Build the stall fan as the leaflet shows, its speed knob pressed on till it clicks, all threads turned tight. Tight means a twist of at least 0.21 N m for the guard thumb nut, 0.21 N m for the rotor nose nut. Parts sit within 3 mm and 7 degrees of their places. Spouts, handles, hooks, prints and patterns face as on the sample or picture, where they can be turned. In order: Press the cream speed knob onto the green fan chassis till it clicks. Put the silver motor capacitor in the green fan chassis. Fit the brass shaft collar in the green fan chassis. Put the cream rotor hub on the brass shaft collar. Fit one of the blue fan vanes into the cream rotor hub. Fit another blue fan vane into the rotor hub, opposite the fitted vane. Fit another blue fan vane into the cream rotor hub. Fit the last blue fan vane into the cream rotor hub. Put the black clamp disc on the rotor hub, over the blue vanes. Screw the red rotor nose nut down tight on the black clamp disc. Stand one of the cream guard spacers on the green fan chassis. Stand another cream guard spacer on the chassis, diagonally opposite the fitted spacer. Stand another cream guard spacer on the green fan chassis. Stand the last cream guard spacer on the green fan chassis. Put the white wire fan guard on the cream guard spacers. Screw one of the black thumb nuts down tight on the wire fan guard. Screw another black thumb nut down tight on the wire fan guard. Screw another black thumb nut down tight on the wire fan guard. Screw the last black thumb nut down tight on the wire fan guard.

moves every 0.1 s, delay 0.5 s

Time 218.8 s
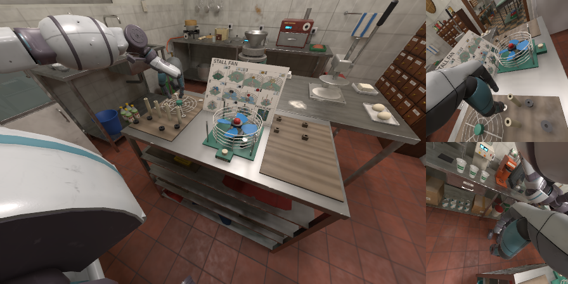C545 R658554234501600500423500436035t521530653i530586655m506586655e630489156 L453583417500600500400500491018t522469653i523416655m509446593e357521330 E545545

L502506494500501501500
L503513489
L504519487
L504521488500501500500e497502497
L502520492
L501515497
L500511499
L500507500t500499500i500503500
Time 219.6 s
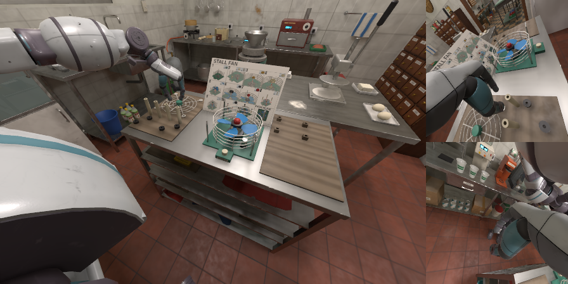C545 R658554234501600500423500436035t521530653i530586655m506586655e630489156 L453586415499600500400499492018t522469653i523416655m509446593e356520330 E545545

L500504500t500496500i500504500
L500503500i500506499m500500499
Lt499500500i500502500m499500500
Lt500501500i500501500m499500500
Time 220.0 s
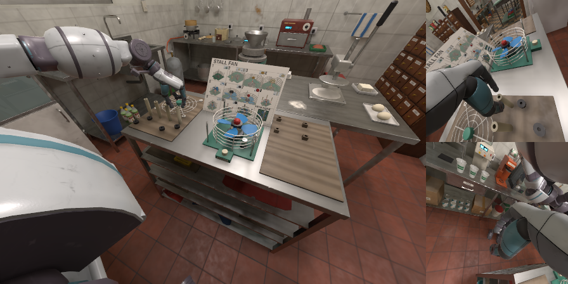C545 R658554234501600500423500436035t521530653i530586655m506586655e630489156 L454594411499600500400499493018t522469653i523416655m509446593e356521329 E545545

Lt500495499i501505499m500500499
Lt500499500i500502500m501500500
Lt500497500i500504500
Lt500497501i500503501m500500501
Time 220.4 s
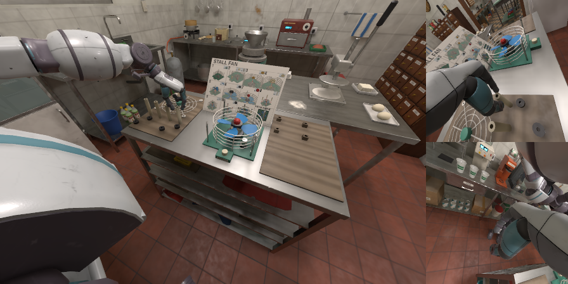C545 R658554234501600500423500436035t521530653i530586655m506586655e630489156 L454596411499600500400499493013t522466653i523419655m509446593e356521329 E545545

Li501505500
Lt500496500i501505500
Lt500496499i501505499
Lt501489497i502511497m500500497
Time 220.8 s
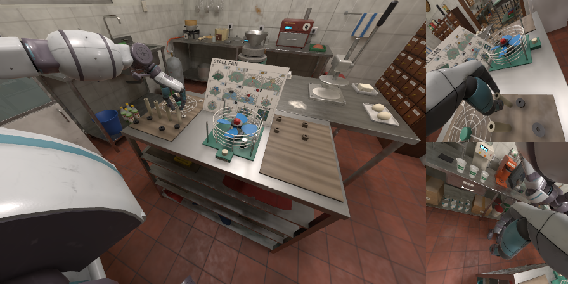C545 R658554234501600500423500436035t521530653i530586655m506586655e630489156 L454596411499600500400499493009t521464653i524423655m509446592e356521329 E545545

Lt501483495i502516494m500501496
Lt502482494i503517493
Lt502481494i503519493m500500496
Li503518494m500500496
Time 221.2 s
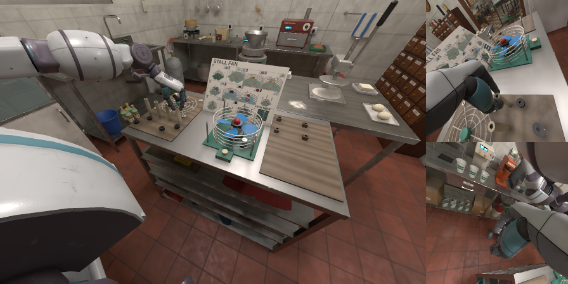C545 R658554234501600500423500436035t521530653i530586655m506586655e630489156 L454596411499600500400499493006t522462654i524426656m508446593e356521329 E545545

Lt502482495m500500496
Lm500500496
hold
Lm500500496
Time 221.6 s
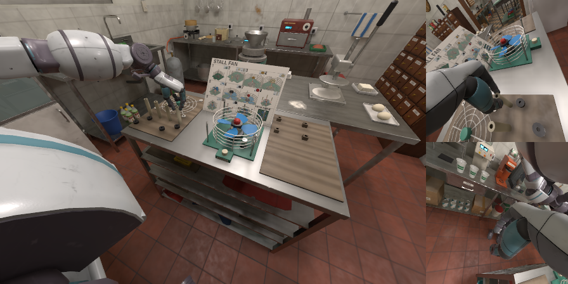C545 R658554234501600500423500436035t521530653i530586655m506586655e630489156 L454596411499600500400499493003t521460653i524427655m508447589e356521329 E545545

hold
Lm500499497
L499500501
hold
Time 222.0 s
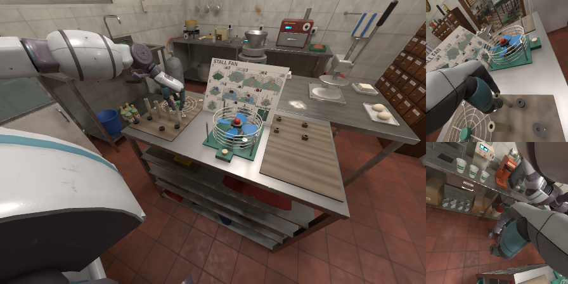C545 R658554234501600500423500436035t521530653i530586655m506586655e630489156 L454596411499600500400499493003t521460653i524427655m509446584e356521329 E545545

Lm500499499
hold
hold
L500491500
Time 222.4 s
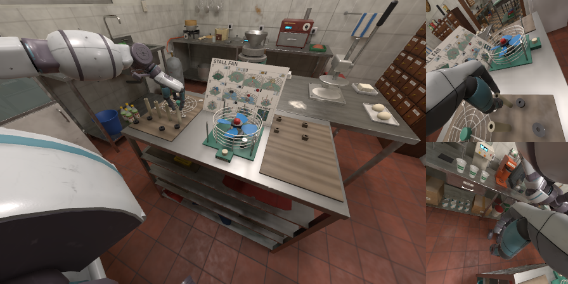C545 R658554234501600500423500436035t521530653i530586655m506586655e630489156 L454596411499600500400499493003t521460653i524427655m509446580e356521329 E545545

L500481500
L500472499
L502468498
L508461495
L515458490
L526464482
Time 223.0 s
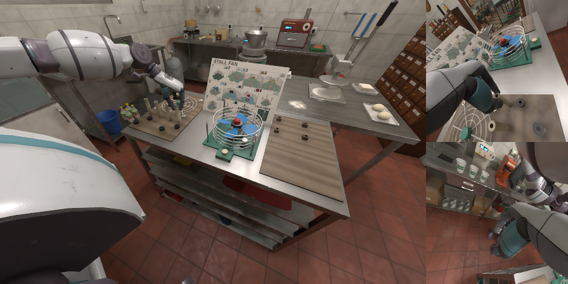C545 R658554234501600500423500436035t521530653i530586655m506586655e630489156 L454595412499600500400499493004t521460653i524427655m509444579e356521329 E545545

L535474475
L540484472
L542491471500500500500
L544494470
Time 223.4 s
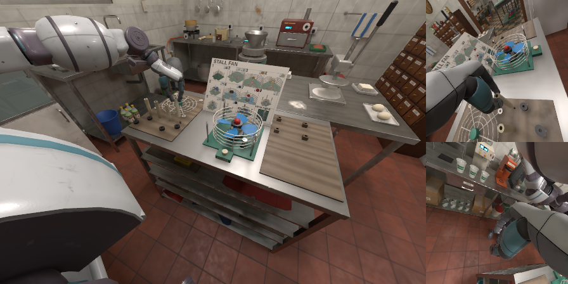C545 R658554234501600500423500436035t521530653i530586655m506586655e630489156 L456582411499600500400499493004t521460653i524427655m509444579e355520328 E545545

L543494470t504482494
L543494470
L543494470
L543494470500501500500
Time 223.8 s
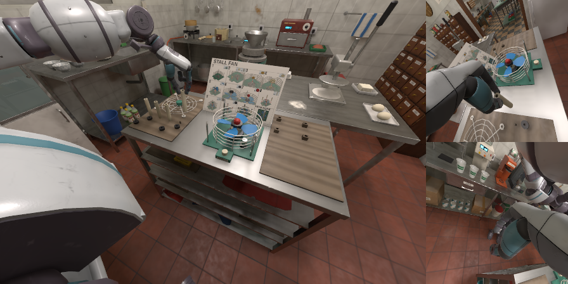C545 R658554234501600500423500436035t521530653i530586655m506586655e630489156 L469570401499600500400499492004t521460653i524427655m509444579e357520330 E545545

L543494470
L544494470
L544494470e536532529
L543494470
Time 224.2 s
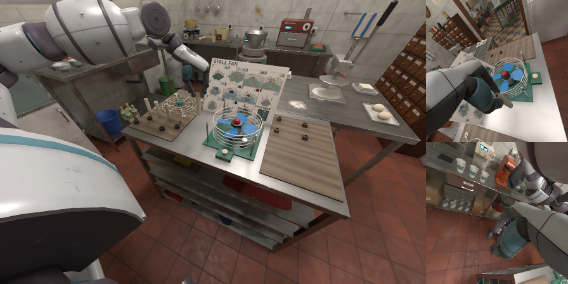C545 R658554234501600500423500436035t521530653i530586655m506586655e630489156 L487567389498600501400499492004t522460653i524427655m509444579e362526337 E545545

L543493469
L543494469
L542494470t502483495
L539495473501500500500e550514521
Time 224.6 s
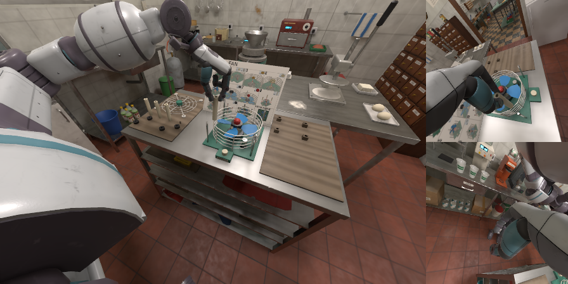C545 R658554234501600500423500436035t521530653i530586655m506586655e630489156 L505564376498600501400499492004t523460653i524427655m509444579e374539348 E545545

L535495476e544509517
L526498481
L517500487
L509504493
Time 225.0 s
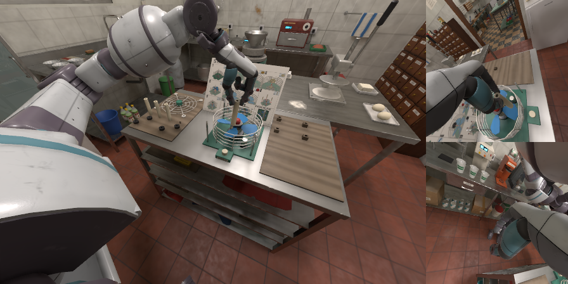C545 R658554234501600500423500436035t521530653i530586655m506586655e630489156 L523561363499600501400499492004t523460653i524427655m509444579e393550360 E545545

L504505497
L501505499
L500504500
R500500500
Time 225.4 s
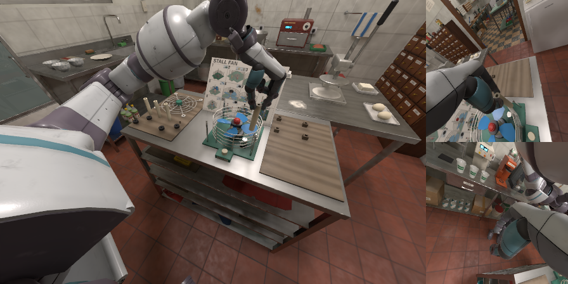C545 R658554234501600500423500436035t521530653i530586655m506586655e630489156 L537559353499600502400499491004t523460653i524427655m509444579e411555367 E545545

hold
L500500500
hold
hold
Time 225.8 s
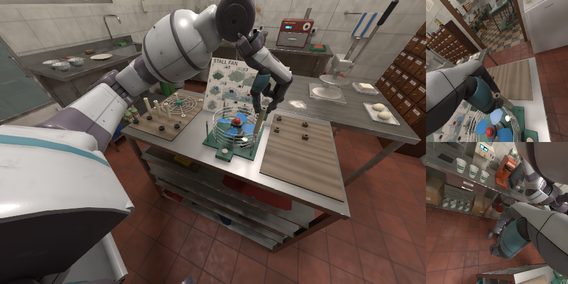C545 R658553234501600500423500436035t521530653i530586655m506586655e630489156 L540561351499600502400499491004t523460653i524427655m509444579e414556368 E545545

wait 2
L500501501
L500501501500500499500
L500501501499499498500
L500502501499499498500
L500503501500499498500
L500504501500500498500
L500504501
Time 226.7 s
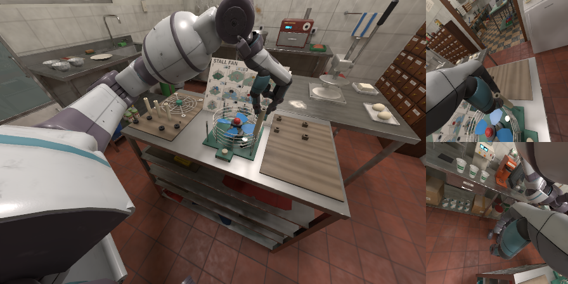C545 R658554234501600500423500436035t521530653i530586655m506586655e630489156 L540562351499600502400499492004t523460653i524427655m509444579e414557368 E545545

L501505500
L501505500
hold
L499501500
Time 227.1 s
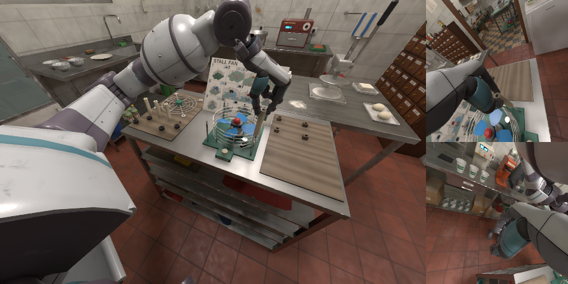C545 R658553234501600500423500436035t521530653i530586655m506586655e630489156 L541562351502600501400502490004t523460653i524427655m509444579e412557367 E545545

hold
hold
hold
L500510500t501483495i503519493
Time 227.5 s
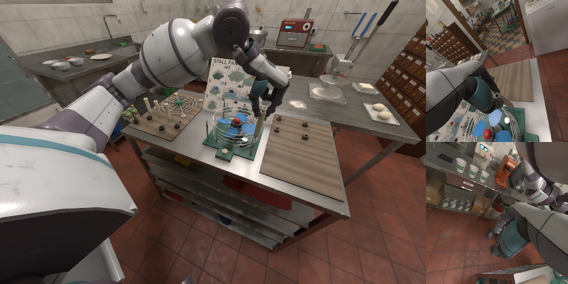C545 R658553234501600500423500436035t521530653i530586655m506586655e630489156 L541564351503600501400503491004t523460653i524427655m509444579e411558367 E545545

L500522500
L500533500
L500540500
L500543500
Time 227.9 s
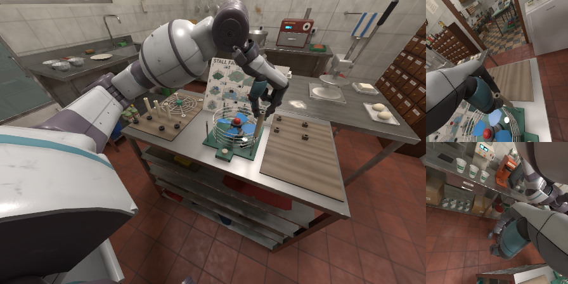C545 R658553234501600500423500436035t521530653i530586655m506586655e630489156 L541565351503600501400503491004t523460653i524427655m509444579e410558367 E545545

L500541500
L500532500e490503495
L500523500e493502496
L500514500
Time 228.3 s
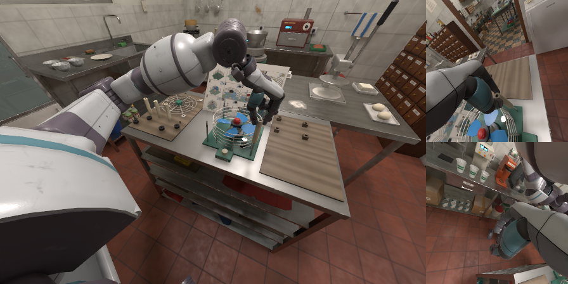C545 R658554234501600500423500436035t521530653i530586655m506586655e630489156 L541575351503600501400503491004t522460653i524427655m509444579e408560365 E545545

L499510499
L500506500
L500504500
hold
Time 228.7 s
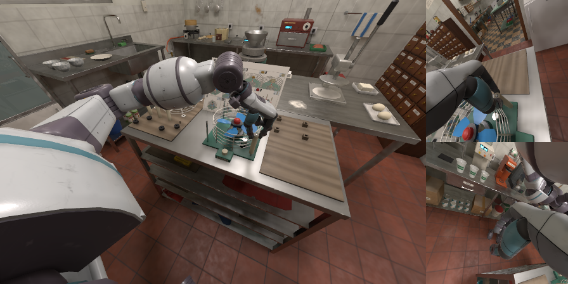C545 R658554234501600500423500436035t521530653i530586655m506586655e630489156 L541591351503600501400503491004t522460653i524427655m509444579e403564362 E545545

hold
hold
Lt501491498i501510497
Lt500499500i500500501
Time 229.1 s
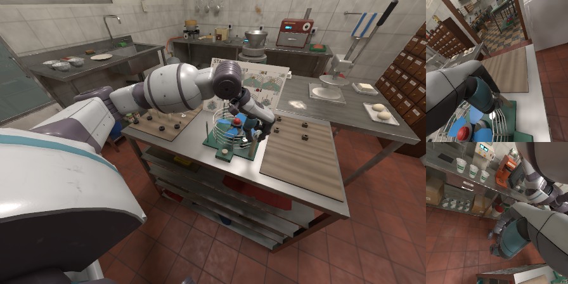C545 R658554234501600500423500436035t521530653i530586655m506586655e630489156 L541595351503600501400503491004t521460653i524427655m509444579e402566362 E545545

Lt500501500i500499500
hold
Lt500501500i500500499
Lt500501500i500499500
Lt500505500i499495500m500500501
Lt501508500i499491499m500499504
Lt500505500i499493499m500500506
Lt500501500i499497500m500501505
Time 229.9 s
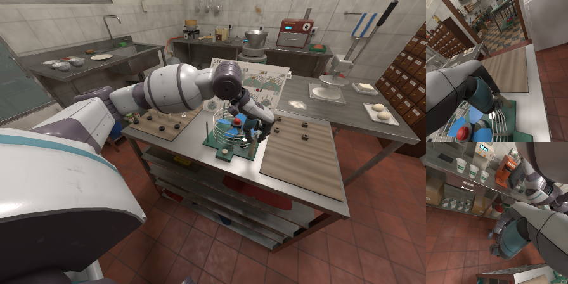C545 R658554234501600500423500436035t521530653i530586655m506586655e630489156 L541595351503600501400503491007t521462653i524425656m509444579e402566362 E545545

Lt500498500m500504507
Li500501500m500502506
Lm500501505
hold
